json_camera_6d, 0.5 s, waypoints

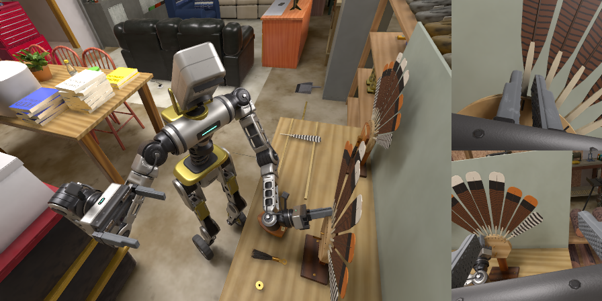R -172 147 483, 97 15 -19, -24 63 -74, 110. L 360 213 766, 89 -27 -36, -34 10 -93, 13. Base. Camera 1015, -10 -70 -71
{"right": {"position": [-0.172, 0.147, 0.483], "rotation": [-0.010, -0.762, -0.648, -0.240, 0.631, -0.738], "gripper": 0.110}, "left": {"position": [0.360, 0.213, 0.766], "rotation": [-0.290, -0.957, 0.004, -0.343, 0.100, -0.934], "gripper": 0.013}, "base": [0.000, 0.000, 0.000]}

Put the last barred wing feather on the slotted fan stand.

{"right": {"position": [-0.172, 0.147, 0.483], "rotation": [-0.010, -0.762, -0.648, -0.240, 0.631, -0.738], "gripper": 0.110}, "left": {"position": [0.331, 0.203, 0.793], "rotation": [-0.276, -0.961, -0.010, -0.340, 0.108, -0.934], "gripper": 0.040}, "base": [0.000, 0.000, 0.000]}
